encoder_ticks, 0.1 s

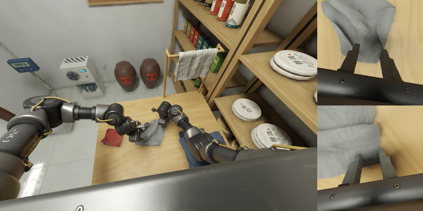R joints 23 -3 -17 61 -34 -83 -12, 515 -106 817, 0 0 -100, 89 -46 0, 33. L joints 67 19 -109 105 -50 -31 65, 409 54 918, 11 -27 -96, -98 14 -15, 40. Torso joints 937. Base. Head -9 54. Camera 122 -11 1622, 58 -9 -81, -15 -99 0
2315,2012,1852,2744,1658,1102,1917,33,2810,2267,809,3237,1481,1696,2790,40,937,0,0,2048,1951,2667

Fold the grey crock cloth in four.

2317,2013,1846,2735,1662,1111,1917,33,2810,2267,809,3237,1481,1696,2790,40,937,0,0,2048,1950,2666
